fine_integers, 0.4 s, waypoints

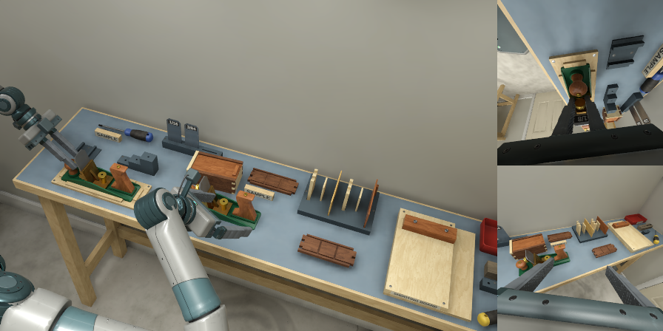R 565 -414 236, 73 -15 -67, -21 -98 0, 128. L 537 156 82, 19 -69 -70, 96 28 -1, 24. Base. Camera -42 -871 1200, 58 38 -72, 59 -81 4
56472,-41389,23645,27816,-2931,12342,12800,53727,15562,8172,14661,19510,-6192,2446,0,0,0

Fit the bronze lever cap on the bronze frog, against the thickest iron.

56463,-41385,23677,27810,-2925,12342,12800,53721,15500,8291,14664,19525,-6184,3946,6,-21,3
